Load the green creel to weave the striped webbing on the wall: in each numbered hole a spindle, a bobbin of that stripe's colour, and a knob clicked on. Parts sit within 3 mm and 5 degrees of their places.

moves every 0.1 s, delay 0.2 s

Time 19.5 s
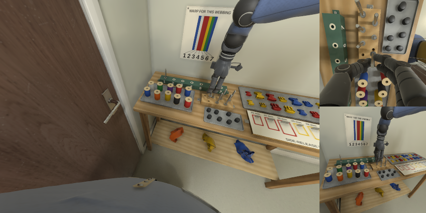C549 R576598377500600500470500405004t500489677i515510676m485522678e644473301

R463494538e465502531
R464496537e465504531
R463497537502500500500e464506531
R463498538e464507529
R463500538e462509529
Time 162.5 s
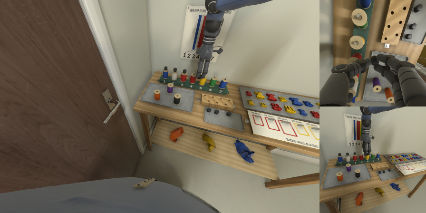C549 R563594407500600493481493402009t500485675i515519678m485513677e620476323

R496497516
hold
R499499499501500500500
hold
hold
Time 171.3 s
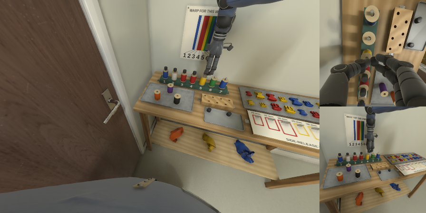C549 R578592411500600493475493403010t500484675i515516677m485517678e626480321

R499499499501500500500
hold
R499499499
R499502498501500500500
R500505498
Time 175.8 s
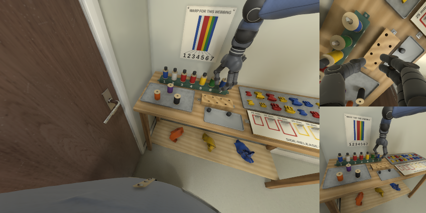C549 R591599380500600498532498405035t500470676i515528678m485528678e650476297

R513514464501482500500e533525476
R514515463500482501500e529519475
R513517464500482501500e523515476
R510518468500484500500e519513479
R508518474500487500500e515513484
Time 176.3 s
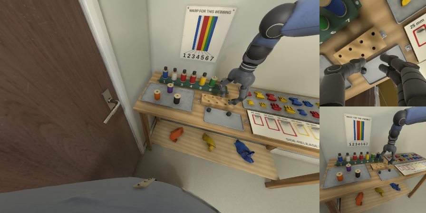C549 R598607362500600500563500422035t500470676i515528678m485528678e664483284

R504511485500492500500
hold
hold
hold
R499507500t500504500i500495500m500496500e507516503
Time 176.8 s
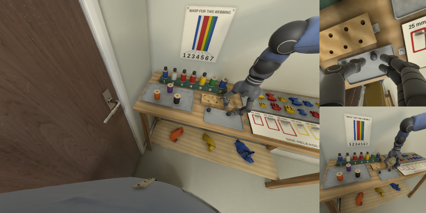C549 R602615351500600500577500436035t500470676i515528678m485528678e670487277

R500515499500501500500e511528505
R500518499t500504500m500496500e509526506
R499514499t500504500i500495500m500496500e505515504
R498510499t500504500i500495500m500496500e502508503
R498507499t500504500m500496500
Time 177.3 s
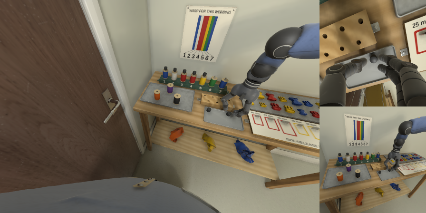C549 R603620351500600500576500435028t500474676i515524678m485524678e672494279

R499503499t500504500i500495500m500496500
Rt500504500i500495500m500496500
Rt500504500i500495500m500496500
R499496500t500499500i500501500m500496500
R499486500t500504498i500496498m500497499
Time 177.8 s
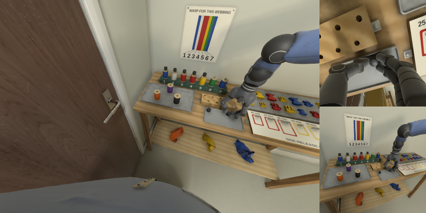C549 R603624351500600500576500435016t500480676i515518678m485519678e673496280

R498474502500501500500t500515494i500488495m500490496
R496470510500506499500t500521491i500484494m500486494
R495472521499512499500t500519492
R494477529499516499500m500486494e485488517
R494480532499518500500e483488519
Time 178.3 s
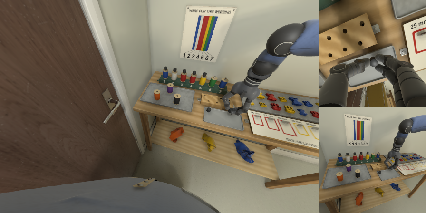C549 R602615353500600500574500432011t500482676i515515677m485517678e672493279

R493482532499518499500t500520491i500484493m500484493e480485520
R494483531499518499500t500523489i500482492m500482492e480488521
R494484531500518499500t500520491i500484493m500484493e482493521
R494485532500518499500t500519492i500485494m500485494e484497521
R494486532499518499500t500521490i500483493m500483493e483499522
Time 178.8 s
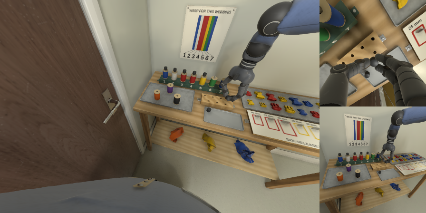C549 R600605369501600498549498413010t500483675i515515677m485516677e662485289

R493486532499518499500e483500522
R493487532500518499500t500517493i500486495m500486495e482500522
R493487531500518499500t500520491i500484494m500484493
R494487531500518499500t500517492i500486494m500486494
R494487531499518499500t500519492i500485494m500484494e477496521
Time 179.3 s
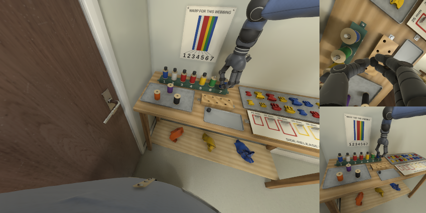C549 R597598387501600496517496402010t500483675i515515677m485516677e652483300

R494488532499518499500t500518492m500485494e474495522
R493488531500518499500e476499522
R494491529500517499500t500521490i500483493m500482492e476498520
R495494525500515499500t500519492i500485494m500484494e475495517
R496496515500509499500t500517492i500486494m500486494e483496511
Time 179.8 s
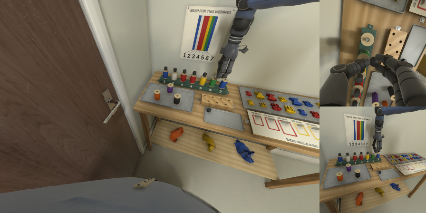C549 R595592404500600494483494402011t500483675i515515677m485516677e640481311

hold
R500498499501500500500t500517493
hold
hold
R498502499500500499500
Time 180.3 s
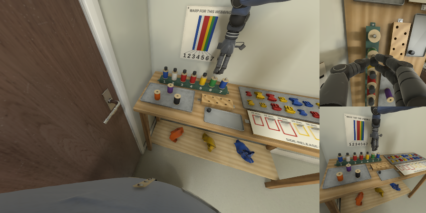C549 R594591411500600494469494405011t500483675i515515677m485516677e633479315

R498506498500500498500
R499508498
R499507498
R499507499
R499507499
